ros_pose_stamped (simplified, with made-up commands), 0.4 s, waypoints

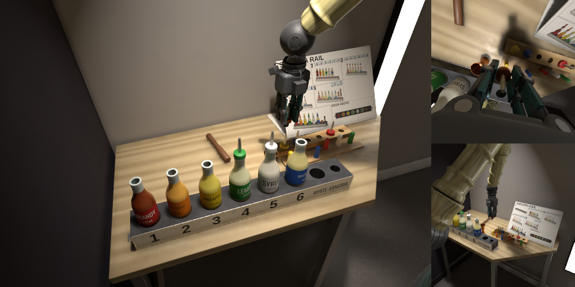R 666 -256 195, 1 0 -100, -26 -96 0, 28. Camera 208 276 623, 68 -40 -61, -55 -84 -6
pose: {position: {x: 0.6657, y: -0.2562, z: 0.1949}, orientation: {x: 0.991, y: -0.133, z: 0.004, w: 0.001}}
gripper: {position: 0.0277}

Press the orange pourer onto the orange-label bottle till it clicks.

pose: {position: {x: 0.6608, y: -0.1614, z: 0.2153}, orientation: {x: 0.992, y: -0.128, z: 0.002, w: -0.005}}
gripper: {position: 0.0000}
